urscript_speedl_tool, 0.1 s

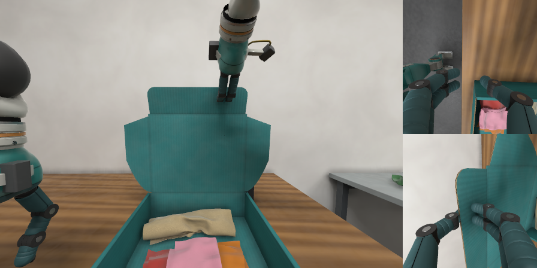R 62 -88 383, 0 52 85, -1 85 -52, 9, tips 0 -16 146, 12 10 146, -12 11 145. L -236 173 142, 0 100 -1, 0 1 100, 33, tips 0 26 145, 12 -24 147, -12 -24 146. Base. Head 0 4. Camera 1103, 0 7 100, 100 0 0

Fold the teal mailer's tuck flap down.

speedl(in_tool([0.000, 0.032, -0.012, 0.57, 0.06, -0.04]), a=5) # right
rq_move(255) # right
set_thumb([0.000, 0.000, 0.000]) # right
set_index([0.000, 0.013, -0.001]) # right
set_middle([0.000, 0.014, 0.002]) # right
speedl(in_tool([0.000, 0.000, 0.000, 0.00, 0.00, 0.00]), a=5) # left
rq_move(189) # left
set_thumb([0.000, 0.000, 0.000]) # left
set_index([0.000, 0.000, 0.000]) # left
set_middle([0.000, 0.000, 0.000]) # left
set_base([0.000, 0.000, 0.00])
set_head([0.00, 0.00])
